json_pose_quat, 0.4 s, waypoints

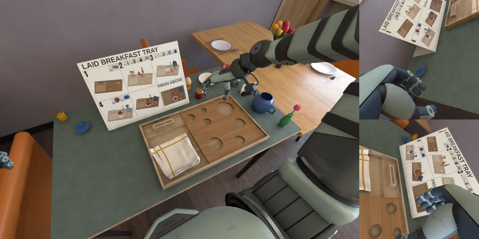R 435 -334 203, -1 0 -100, 76 65 -1, 62, tips 13 2 105, 18 76 106, 3 76 105, -11 77 102. L 438 330 202, 0 0 -100, -77 64 0, 28, tips 13 -19 104, 17 -60 105, 3 -60 105, -11 -60 102. Base. Head -26 53. Camera 121 -32 604, 54 -27 -80, -44 -90 0
{"right": {"position": [0.435, -0.334, 0.203], "rotation": [0.006, -0.419, -0.908, 0.000], "gripper": 0.062, "thumb": [0.013, 0.002, 0.105], "index": [0.018, 0.076, 0.106], "middle": [0.003, 0.076, 0.105], "ring": [-0.011, 0.077, 0.102]}, "left": {"position": [0.438, 0.330, 0.202], "rotation": [0.000, 0.425, -0.905, 0.001], "gripper": 0.028, "thumb": [0.013, -0.019, 0.104], "index": [0.017, -0.060, 0.105], "middle": [0.003, -0.060, 0.105], "ring": [-0.011, -0.060, 0.102]}, "base": [0.000, 0.000, 0.000], "head": [-0.457, 0.926]}

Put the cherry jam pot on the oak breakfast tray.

{"right": {"position": [0.433, -0.334, 0.203], "thumb": [0.013, 0.003, 0.105], "index": [0.018, 0.076, 0.105], "ring": [-0.011, 0.076, 0.102]}, "left": {"position": [0.436, 0.330, 0.203], "gripper": 0.029, "thumb": [0.013, -0.018, 0.105], "index": [0.017, -0.060, 0.106]}, "base": [0.055, 0.000, 0.000]}
